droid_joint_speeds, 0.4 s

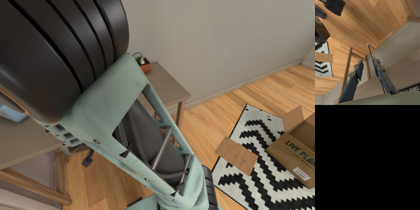R joints -60 20 -22 138 -53 24 122, 384 133 759, 39 -25 -89, 55 83 0, 32. Torso joints 210. Base. Camera -7 100 1348, 63 -30 -71, -43 -90 0

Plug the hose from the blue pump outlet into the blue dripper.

[-0.17, 0.77, 0.03, -0.28, 0.16, -0.27, 0.57, 0.77, 0.000, 0.000, 0.000, 0.000]
